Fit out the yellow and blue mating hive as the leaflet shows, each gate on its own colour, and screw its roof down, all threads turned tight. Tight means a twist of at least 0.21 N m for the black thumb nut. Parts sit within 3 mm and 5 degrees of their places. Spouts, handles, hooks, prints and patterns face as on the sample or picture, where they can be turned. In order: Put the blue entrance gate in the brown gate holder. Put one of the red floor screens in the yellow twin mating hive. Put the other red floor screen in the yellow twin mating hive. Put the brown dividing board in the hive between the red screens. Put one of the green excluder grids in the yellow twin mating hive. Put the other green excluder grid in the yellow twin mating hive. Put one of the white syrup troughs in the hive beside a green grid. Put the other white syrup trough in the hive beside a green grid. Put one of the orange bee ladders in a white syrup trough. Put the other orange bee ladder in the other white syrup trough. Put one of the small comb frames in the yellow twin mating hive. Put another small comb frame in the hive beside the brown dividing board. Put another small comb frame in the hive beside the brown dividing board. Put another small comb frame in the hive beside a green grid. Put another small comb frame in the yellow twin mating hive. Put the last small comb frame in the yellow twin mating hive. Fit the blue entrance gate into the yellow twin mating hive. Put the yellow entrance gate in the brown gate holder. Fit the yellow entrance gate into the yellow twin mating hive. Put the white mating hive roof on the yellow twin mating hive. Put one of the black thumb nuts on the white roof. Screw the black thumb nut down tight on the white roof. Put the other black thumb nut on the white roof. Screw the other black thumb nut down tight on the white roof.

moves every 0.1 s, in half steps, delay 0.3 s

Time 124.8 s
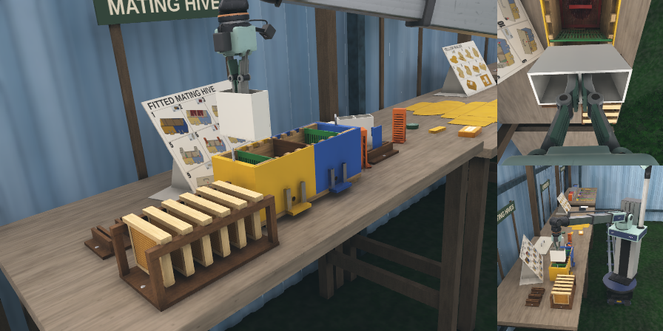C519 R492530464499600500567500426003e516479467

R500514500
R499528502
R499546502
R499554502
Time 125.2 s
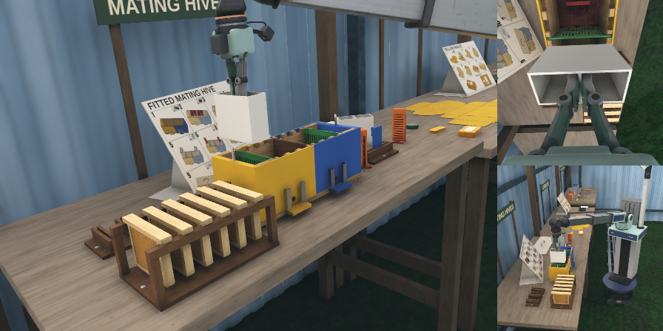C519 R491531463500600499566500425003e515480466

R500550500
R500542500
R500544500
R500554500
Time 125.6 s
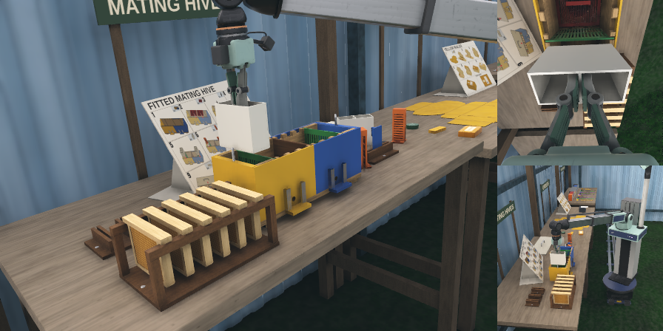C519 R491539463500600499566500425003e515487467

R500574500
R500588500
R500598500
R500598500
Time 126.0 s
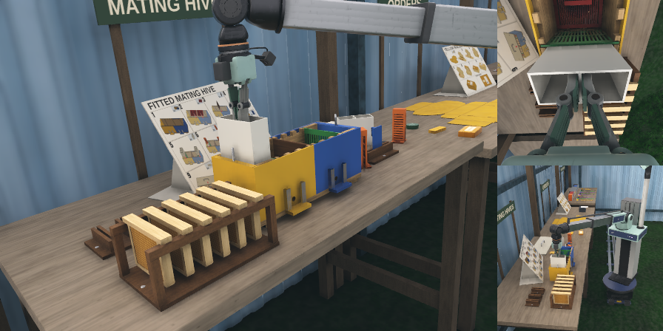C519 R491547463500600499566500425003e515495467

R500590500
R500576500
R500554500
R500534500
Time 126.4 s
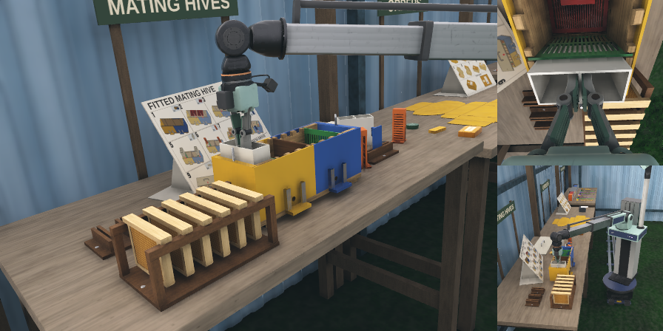C519 R491561463500600499566500425003e515507467

hold
R502508501
hold
hold
